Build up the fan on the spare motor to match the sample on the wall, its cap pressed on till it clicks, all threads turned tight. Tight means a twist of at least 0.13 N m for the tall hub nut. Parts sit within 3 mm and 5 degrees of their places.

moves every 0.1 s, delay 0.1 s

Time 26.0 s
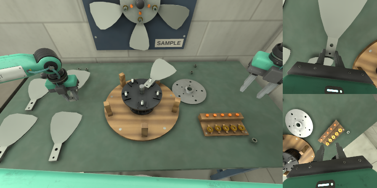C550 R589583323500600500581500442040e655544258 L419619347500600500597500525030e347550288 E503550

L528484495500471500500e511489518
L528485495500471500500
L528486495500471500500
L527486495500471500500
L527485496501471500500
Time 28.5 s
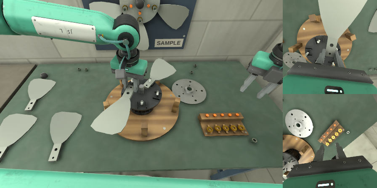C550 R589583323500600500581500442040e655544258 L490593336499600500403500523030e399521327 E503550

L525497496500473500500
L515502497500483499500
L505507498
L499507498
L498504499500500500500
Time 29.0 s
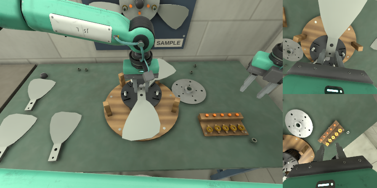C550 R589583323500600500581500442040e655544258 L497595335500600500400500497030e406520329 E503550

L499501499
hold
hold
hold
hold
hold
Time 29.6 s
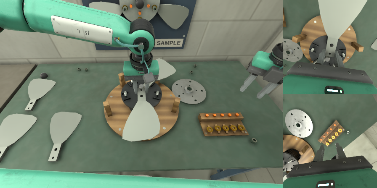C550 R589583323500600500581500442040e655544258 L497595335500600500400500497030e406520329 E503550

L498499499
hold
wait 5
L500506500
L501513502500501500500
L501516501
